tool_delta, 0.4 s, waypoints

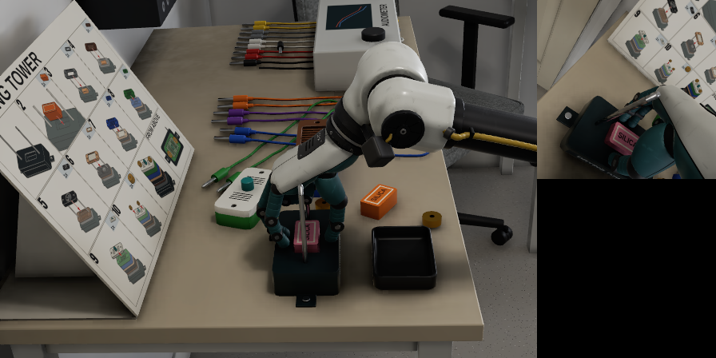R 4 540 805, 1 100 7, -100 0 8, 43, tips 15 18 124, 23 75 126, 6 76 125, -10 40 66, -21 39 60. Base. Camera 1441, -4 50 87, 100 8 0

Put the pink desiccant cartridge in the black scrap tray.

R501500503500500500469t501519497i499487498m500488499r500500497l500500497
